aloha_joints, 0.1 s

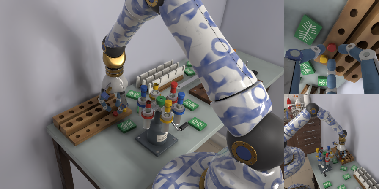R joints 3 45 -7 94 7 42 -12, 560 -72 57, 0 -1 -100, 100 -1 0, 29, tips 0 -23 147, 19 12 146, -19 11 147. Torso joints 534. Base. Camera -12 408 653, 55 -60 -58, -71 -70 5
[0.049, 0.788, -0.126, 1.635, 0.121, 0.726, -0.214, 0.21, 0.000, -0.023, 0.147, 0.019, 0.012, 0.146, -0.019, 0.011, 0.147, 0.534, 0.000, 0.000, 0.000]

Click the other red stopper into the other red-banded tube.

[0.053, 0.822, -0.121, 1.632, 0.125, 0.694, -0.217, 0.20, 0.000, -0.023, 0.147, 0.019, 0.012, 0.146, -0.019, 0.011, 0.147, 0.534, 0.000, 0.000, 0.000]
